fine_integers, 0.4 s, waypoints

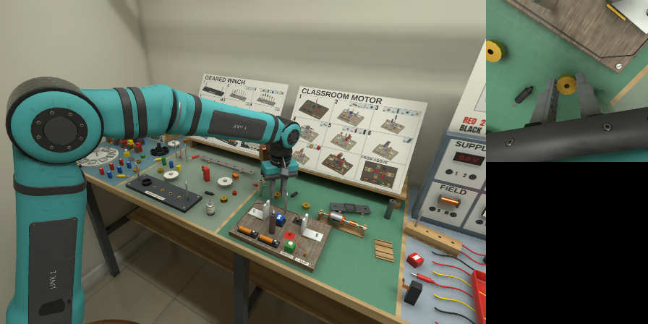R 605 -432 35, 0 0 -100, -48 88 0, 25. Camera -124 -495 558, 85 21 -49, 25 -97 1
60520,-43211,3486,-7754,30427,31,2473

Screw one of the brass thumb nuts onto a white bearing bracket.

57808,-41664,6647,-14060,28080,53,44
